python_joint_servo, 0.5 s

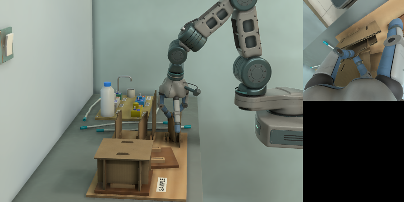R joints -27 12 5 136 22 37 -14, 492 49 112, 9 -28 -96, 96 29 0, 0, tips 0 -9 156, 117 0 144, 0 9 157, -117 0 144. Torso joints 585. Base. Camera 333 1872 651, 12 -96 -26, -99 -13 1
arm.servo_j([-0.480, 0.202, 0.081, 2.370, 0.379, 0.647, -0.248])
arm.gripper.move(0.000)
arm.move_thumb(0.000, -0.009, 0.156)
arm.move_index(0.117, 0.000, 0.144)
arm.move_middle(0.000, 0.009, 0.157)
arm.move_ring(-0.117, 0.000, 0.144)
torso.move(0.585)
base.move(0.000, 0.000, 0.000)

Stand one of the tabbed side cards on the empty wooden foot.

arm.servo_j([-0.514, 0.238, -0.021, 2.308, 0.436, 0.797, -0.337])
arm.move_thumb(0.000, 0.012, 0.142)
arm.move_index(0.104, 0.000, 0.152)
arm.move_middle(0.000, -0.024, 0.132)
arm.move_ring(-0.104, 0.000, 0.152)
torso.move(0.586)
